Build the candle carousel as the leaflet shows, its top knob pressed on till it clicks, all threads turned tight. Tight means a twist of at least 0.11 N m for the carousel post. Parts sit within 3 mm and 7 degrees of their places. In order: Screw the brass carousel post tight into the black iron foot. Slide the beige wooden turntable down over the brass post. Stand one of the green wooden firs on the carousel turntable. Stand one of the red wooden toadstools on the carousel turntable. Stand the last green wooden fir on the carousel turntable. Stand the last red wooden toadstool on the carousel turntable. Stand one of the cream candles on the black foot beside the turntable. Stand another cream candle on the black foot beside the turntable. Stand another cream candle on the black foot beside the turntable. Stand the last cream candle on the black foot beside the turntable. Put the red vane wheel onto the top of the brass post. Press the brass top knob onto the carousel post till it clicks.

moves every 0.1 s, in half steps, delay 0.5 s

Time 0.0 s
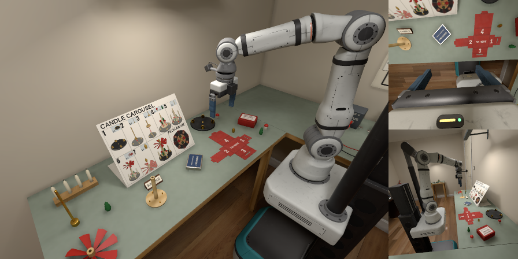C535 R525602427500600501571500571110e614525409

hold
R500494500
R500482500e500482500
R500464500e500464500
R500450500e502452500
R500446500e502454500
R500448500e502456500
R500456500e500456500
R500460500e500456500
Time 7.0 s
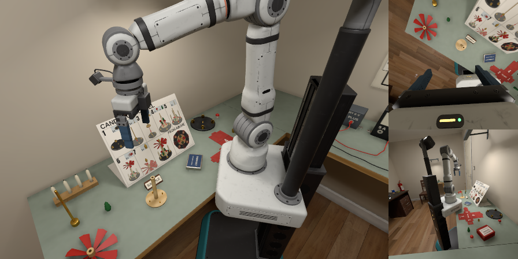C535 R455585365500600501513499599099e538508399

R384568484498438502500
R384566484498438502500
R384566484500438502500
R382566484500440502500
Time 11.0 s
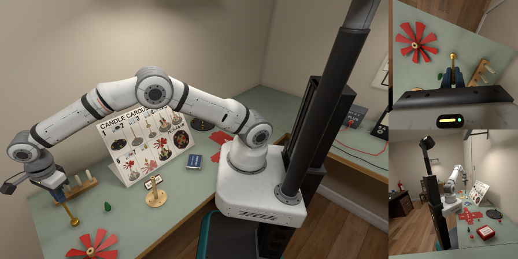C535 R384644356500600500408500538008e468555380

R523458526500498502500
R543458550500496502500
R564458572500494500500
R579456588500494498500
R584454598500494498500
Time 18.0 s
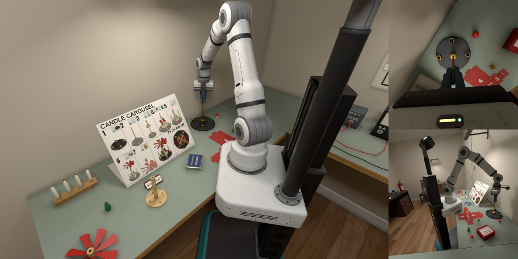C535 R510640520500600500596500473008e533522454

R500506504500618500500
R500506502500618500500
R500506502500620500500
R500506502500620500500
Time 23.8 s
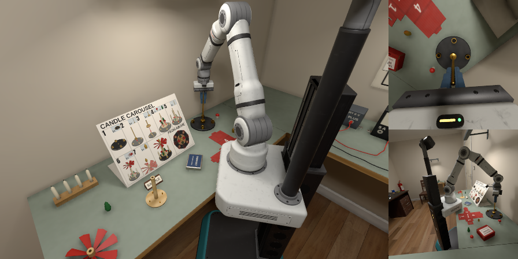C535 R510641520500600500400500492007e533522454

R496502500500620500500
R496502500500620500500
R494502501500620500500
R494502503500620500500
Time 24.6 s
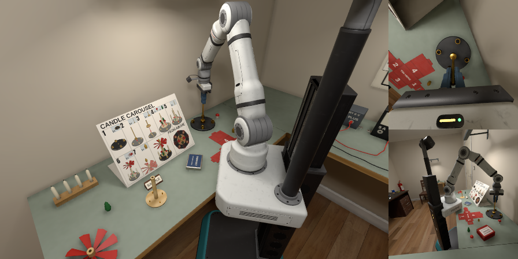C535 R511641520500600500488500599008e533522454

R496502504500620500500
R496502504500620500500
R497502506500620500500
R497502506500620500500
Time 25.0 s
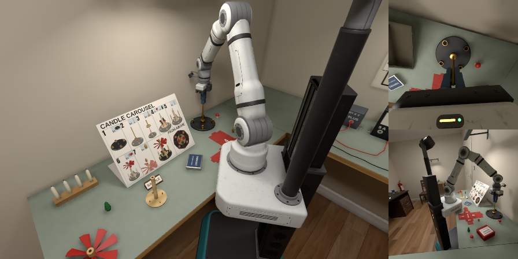C535 R511641520500600500565500576008e533522454

R499502506500620500500
R499502506500618500500
R499502506500618500500
R501502506500620500500
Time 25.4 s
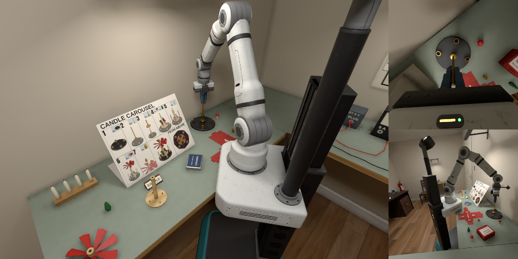C535 R510641519500600500600500504008e533522454

R500502504500620500500
R500502504500620500500
R500502504500620500500
R500502502500620500500
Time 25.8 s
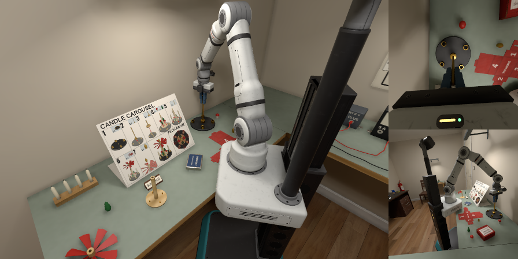C535 R510641520500600500570500429008e532522454

R500502502500618500500
R500502502500618500500
R500502502500594500500
R500502500500550500500
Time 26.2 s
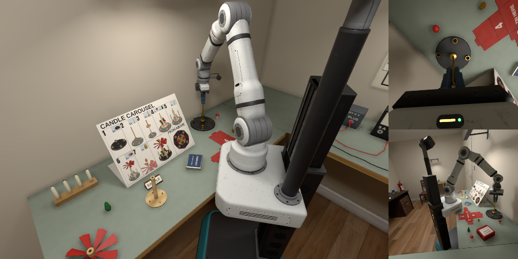C535 R510641520500600500495500400008e532522454

R500502500500516500500
hold
hold
R500502500500500500510
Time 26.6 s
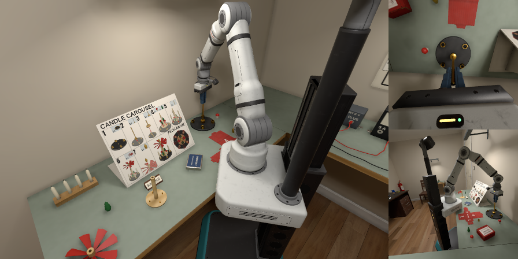C535 R510642520500600500424500435008e532522454

hold
hold
hold
hold
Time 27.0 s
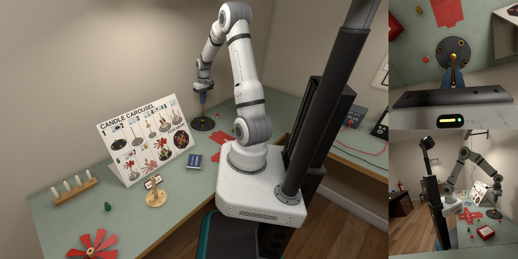C535 R510642520500600500416500446008e532522454

hold
R500500500500474500500
R500500500500430500500
R500498500500396500500
R500498500500384500500
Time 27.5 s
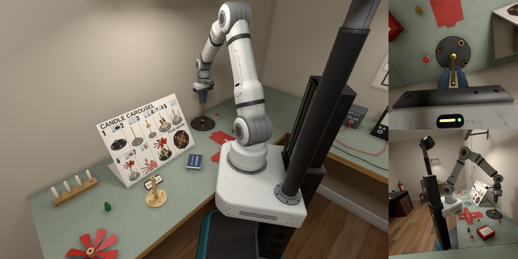C535 R510642520500600500416500446018e532522455

R500500500500382500500
R500500500500382500500
R500500500500382500500
R500500500500382500500
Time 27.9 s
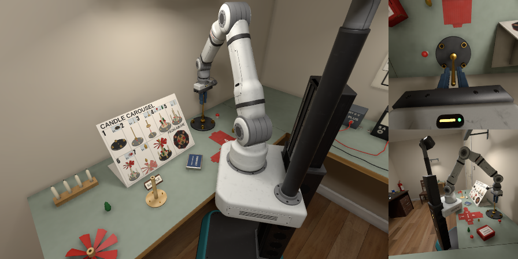C535 R510642520501600500444500417018e532522454

R500500500498382500500
R500500500498382500500
R500500500500382500500
R500500500500382500500
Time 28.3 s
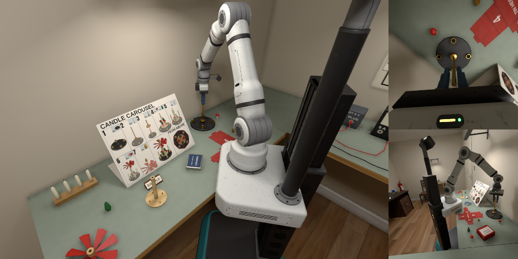C535 R510642520501600501523500403018e532522454

R500498500500382500500
R500500500500382500500
R500500500500382500500
R500500500500384500500
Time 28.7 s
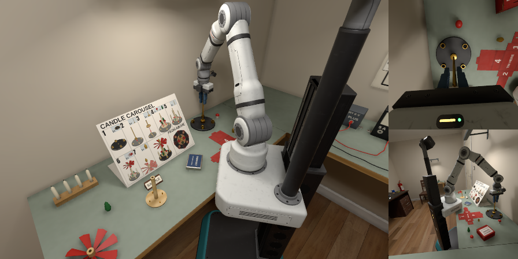C535 R510642520500600500588500452018e532522455

R500500500500382500500
R500500500500382500500
R500498500500382500500
R500500500500382500500
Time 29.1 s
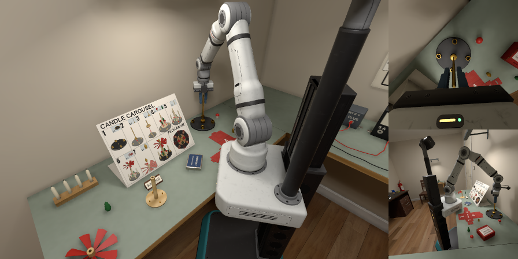C535 R510642520500600500595499532018e532522454

R500500500500382500500
R502500500500382500500
R500500500500382500500
R500500500500382500500
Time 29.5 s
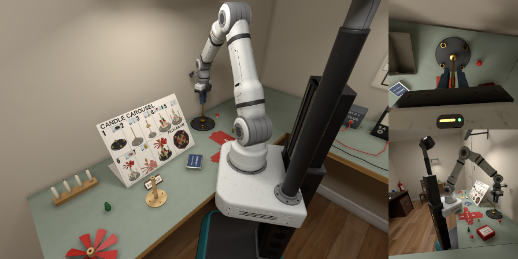C535 R510642520500600500541500591018e532522454

R500500500500382500500
R500498500500382500500
R500500500500382500500
R500500500500382500500
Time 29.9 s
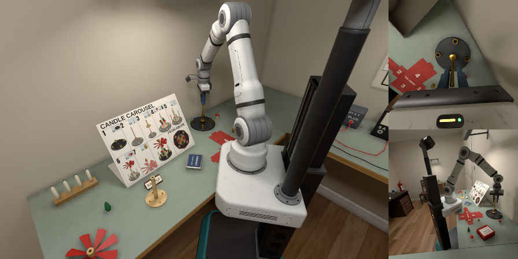C535 R510642520500600500460500592018e532522454

R500500500500408500500
R500498500500452500500
hold
R500500500
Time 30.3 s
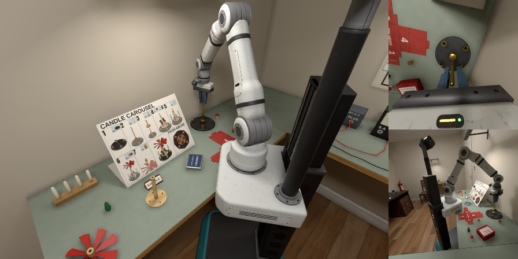C535 R510642520500600500405500532018e532522455

hold
R500500500500500500483
hold
hold
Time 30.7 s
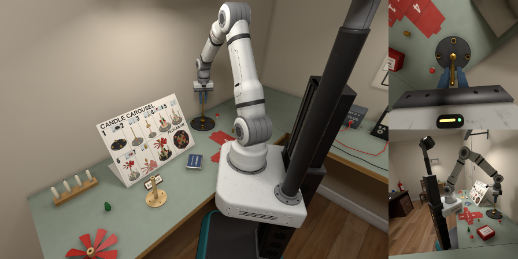C535 R510642520501600500400501491018e532522455

hold
hold
hold
R498500498500524500500
R498500498500568500500
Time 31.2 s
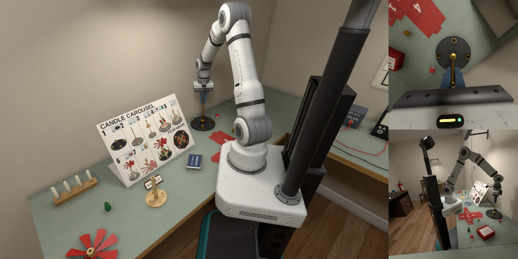C535 R510642520500600500400500491008e532522455

R498500498500604500500
R498500498500618500500
R498500498500620500500
R496500500500620500500
R496500500500620500500
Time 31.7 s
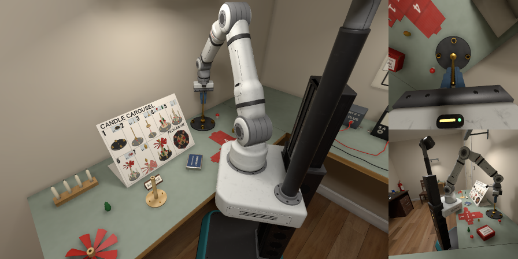C535 R510642520500600500400500502008e532522455

R494500501500620500500
R494500501500620500500
R494500503500620500500
R494500503500620500500
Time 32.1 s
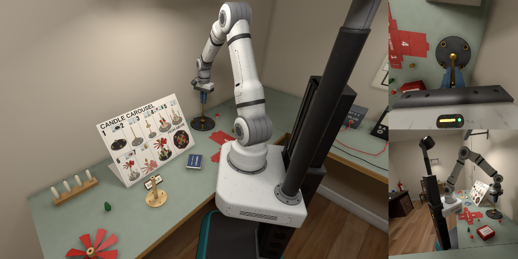C535 R511642520500600500432500573008e533522454

R494500503500618500500
R494502505500618500500
R496502504500620500500
R496502504500620500500
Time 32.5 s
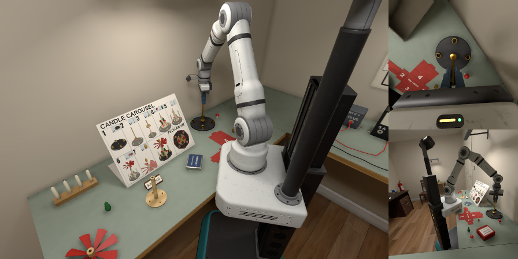C535 R511642520500600500508500600008e533522454

R496502504500620500500
R497502506500620500500
R497500506500620500500
R499500506500620500500
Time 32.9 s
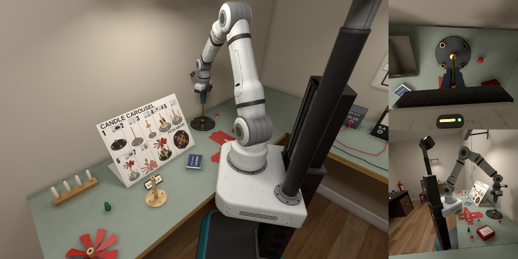C535 R511642520500600500579500562008e532522454

R499500506500618500500
R501500506500618500500
R501500506500620500500
R501500506500620500500
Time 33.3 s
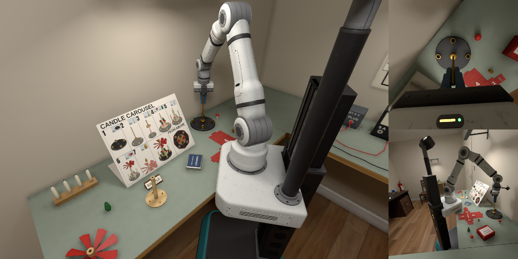C535 R510642519500600500599500483008e532522454

R500500504500620500500
R500500504500620500500
R502500504500620500500
R502500502500620500500
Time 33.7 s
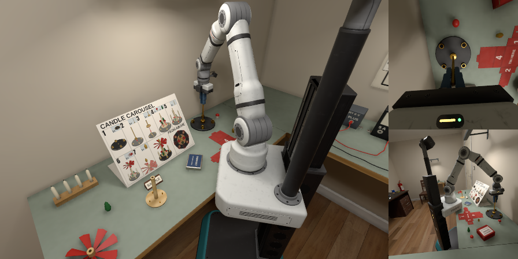C535 R510642520500600500555500416008e532522454

R502502502500620500500
R500502500500594500500
R500500500500548500500
R500500500500514500500
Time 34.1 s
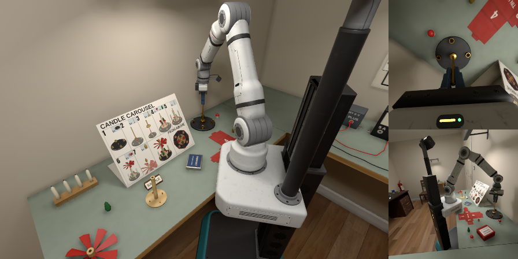C535 R510642520501600500475500403008e532522455

hold
hold
R500500500500500500510
hold
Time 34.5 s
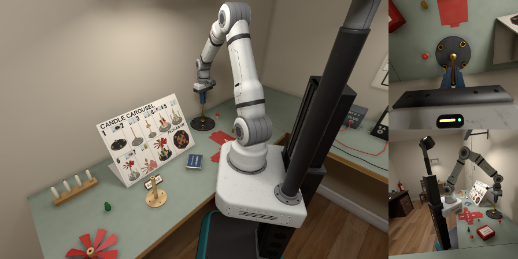C535 R510642520500600500417500444008e532522455

hold
hold
hold
hold
R500500500500476500500
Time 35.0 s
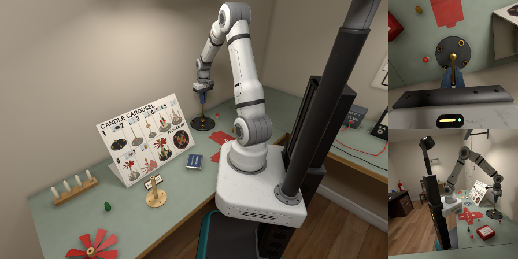C535 R510642520500600500416500446010e532522455

R500500500500432500500
R500500500500396500500
R500500500500384500500
R500500500500382500500
R500500500500382500500
